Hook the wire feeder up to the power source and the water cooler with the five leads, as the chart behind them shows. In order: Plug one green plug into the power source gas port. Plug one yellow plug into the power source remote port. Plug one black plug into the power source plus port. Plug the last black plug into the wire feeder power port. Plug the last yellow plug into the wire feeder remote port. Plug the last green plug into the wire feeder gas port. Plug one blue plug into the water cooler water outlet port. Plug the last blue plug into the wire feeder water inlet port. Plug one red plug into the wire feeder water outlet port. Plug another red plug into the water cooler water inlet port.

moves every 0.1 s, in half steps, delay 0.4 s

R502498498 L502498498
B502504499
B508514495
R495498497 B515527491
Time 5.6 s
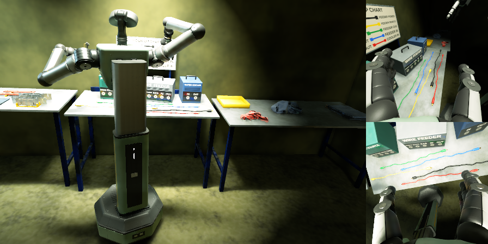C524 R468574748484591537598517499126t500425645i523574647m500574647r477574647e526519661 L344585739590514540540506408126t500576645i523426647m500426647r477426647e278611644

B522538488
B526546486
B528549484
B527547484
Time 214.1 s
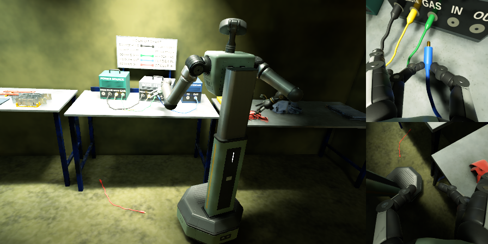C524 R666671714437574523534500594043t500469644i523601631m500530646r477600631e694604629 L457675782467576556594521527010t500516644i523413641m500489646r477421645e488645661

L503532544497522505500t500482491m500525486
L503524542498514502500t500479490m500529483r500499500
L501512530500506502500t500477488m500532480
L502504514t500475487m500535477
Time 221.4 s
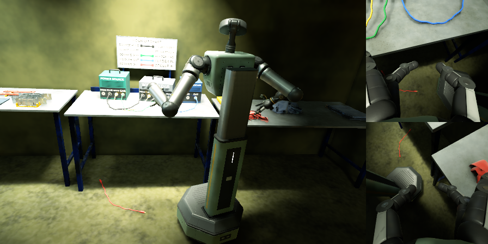C524 R666671714437574523534500594043t500469644i523601631m500530646r477600631e694604629 L473664698516568571598500478035t500527645i523398630m500475647r477399631e490626581

L498500502
hold
B499501499
B496505495
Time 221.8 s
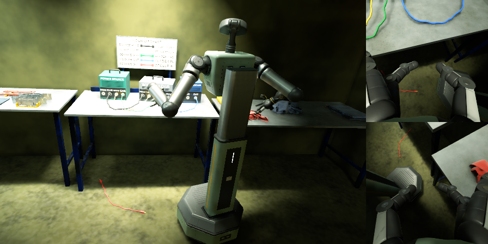C524 R666671714437574523534500594043t500469644i523601631m500530646r477600631e694604629 L473664698516569571598500478035t500527645i523398630m500475647r477399631e490626581

B491511489
B486517483
B482523478
B478529472
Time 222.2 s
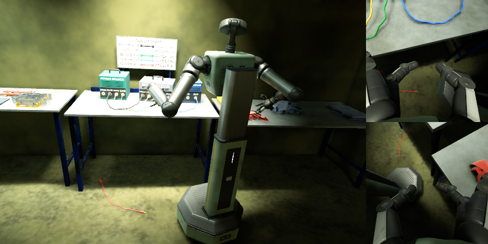C524 R667671713437574523535500594043t500469644i523601631m500530646r477600631e694604627 L473664699517569571597500477035t500527645i523398630m500475647r477399631e489626581

B474534467
B471538463
B468543459
B465547456
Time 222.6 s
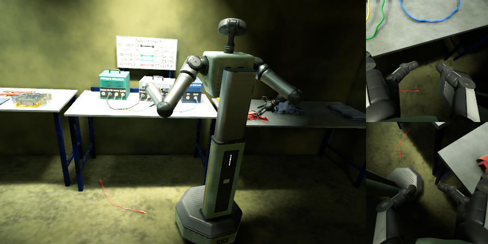C524 R665671697439574528541500591043t500469644i523601631m500530646r477600631e686604610 L471664696521569570596500471035t500527645i523398630m500475647r477399631e479626577

B462550452
B461552450
B459555448
B458557446
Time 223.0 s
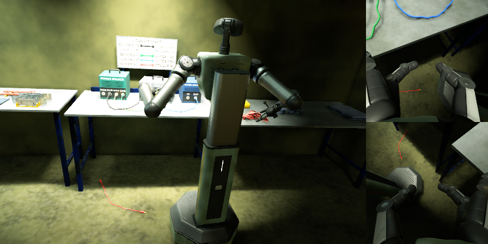C524 R658671667443574535552500586043t500469644i523601631m500530646r477600631e669604578 L466664690530569566591500459035t500527645i523398630m500475647r477399631e459626572

B458557446
B458558445
B458557446
B459556446
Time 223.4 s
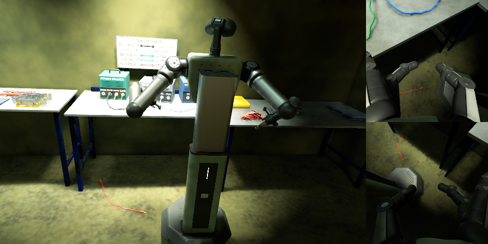C524 R647671635448574543563500578043t500469644i523601631m500530646r477600631e649604550 L459664684538569562585500447035t500527645i523398630m500475647r477399631e440626568

B461553449
B462551451
B463549453
B466545456
